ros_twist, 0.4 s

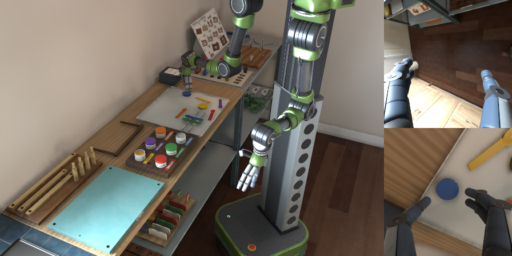R 173 -698 64, 0 3 -100, 17 99 3, 66, tips 0 -42 146, 12 40 146, -12 41 146. L 385 356 166, 50 24 -83, -69 -46 -55, 126, tips 0 75 145, 12 -74 147, -12 -74 147. Base. Camera 1135 1395 1305, -36 -75 -56, -90 43 0

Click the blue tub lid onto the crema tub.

right_twist: {linear: {x: 0.000, y: -0.001, z: -0.002}, angular: {x: -0.01, y: 0.00, z: 0.00}}
right_gripper: {position: 0.066}
right_thumb: {thumb_x: 0.000, thumb_y: 0.000, thumb_z: 0.000}
right_index: {index_x: 0.000, index_y: 0.000, index_z: 0.000}
right_middle: {middle_x: 0.000, middle_y: 0.000, middle_z: 0.000}
left_twist: {linear: {x: 0.000, y: 0.001, z: -0.001}, angular: {x: 0.00, y: 0.00, z: 0.00}}
left_gripper: {position: 0.126}
left_thumb: {thumb_x: 0.000, thumb_y: 0.000, thumb_z: 0.000}
left_index: {index_x: 0.000, index_y: 0.000, index_z: 0.000}
left_middle: {middle_x: 0.000, middle_y: 0.000, middle_z: 0.000}
cmd_vel: {linear: {x: 0.000, y: 0.000}, angular: {z: 0.000}}
